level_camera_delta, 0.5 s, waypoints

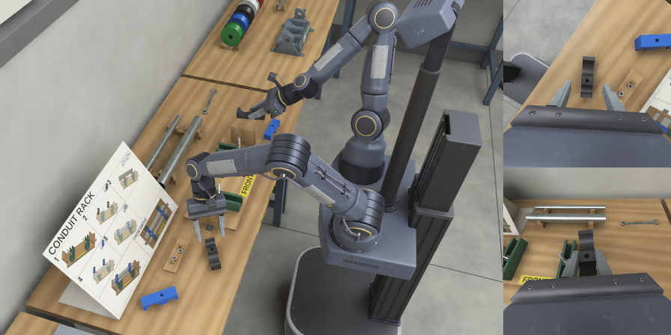R 19 1075 1287, -78 62 11, 14 0 99, 30. L -108 1163 825, 10 91 -40, -97 0 -25, 60. Base. Camera 1245, 1 73 69, 100 -1 0

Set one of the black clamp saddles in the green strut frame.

R520514458501517504494 L500500500
